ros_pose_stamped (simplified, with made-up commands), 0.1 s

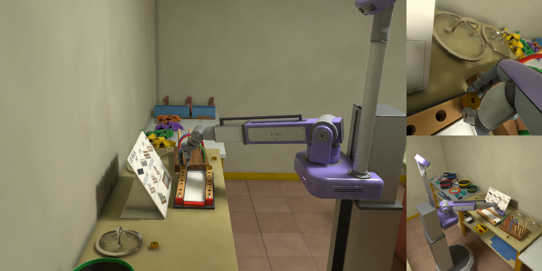R 665 -340 903, 0 1 -100, 59 -81 -1, 24, tips 14 28 121, 24 67 123, 6 67 123, -8 28 67, -16 30 58. Base. Camera 596 1578 1659, -2 -96 -29, -100 1 2
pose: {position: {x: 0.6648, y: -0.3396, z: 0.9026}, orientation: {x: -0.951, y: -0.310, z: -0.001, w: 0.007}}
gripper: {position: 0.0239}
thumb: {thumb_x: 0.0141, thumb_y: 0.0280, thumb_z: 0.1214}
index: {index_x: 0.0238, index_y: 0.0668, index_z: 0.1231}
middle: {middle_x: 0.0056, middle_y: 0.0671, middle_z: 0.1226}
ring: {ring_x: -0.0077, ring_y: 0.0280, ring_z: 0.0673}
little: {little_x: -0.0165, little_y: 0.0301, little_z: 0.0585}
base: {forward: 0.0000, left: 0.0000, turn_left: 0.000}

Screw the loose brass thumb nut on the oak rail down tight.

pose: {position: {x: 0.6644, y: -0.3410, z: 0.9027}, orientation: {x: -0.998, y: -0.062, z: 0.002, w: 0.001}}
gripper: {position: 0.0089}
thumb: {thumb_x: 0.0165, thumb_y: 0.0380, thumb_z: 0.1188}
index: {index_x: 0.0228, index_y: 0.0593, index_z: 0.1215}
middle: {middle_x: 0.0056, middle_y: 0.0620, middle_z: 0.1209}
ring: {ring_x: -0.0078, ring_y: 0.0280, ring_z: 0.0652}
little: {little_x: -0.0163, little_y: 0.0311, little_z: 0.0578}
base: {forward: 0.0000, left: 0.0001, turn_left: 0.000}
